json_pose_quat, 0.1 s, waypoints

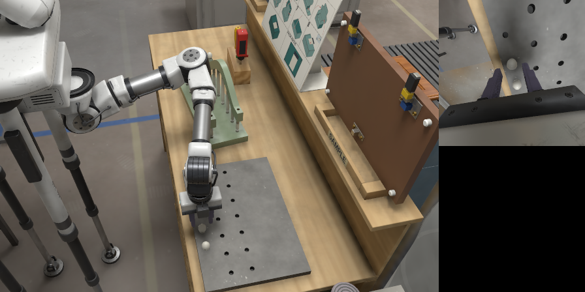R 539 -305 74, 0 0 -100, 100 0 0, 40. Camera 448 -966 1079, 15 68 -72, 98 -21 0
{"arm": {"position": [0.539, -0.305, 0.074], "rotation": [0.001, -0.708, -0.706, -0.001], "gripper": 0.040}}

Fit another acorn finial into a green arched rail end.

{"arm": {"position": [0.539, -0.306, 0.068], "rotation": [-0.002, -0.708, -0.707, 0.001]}}
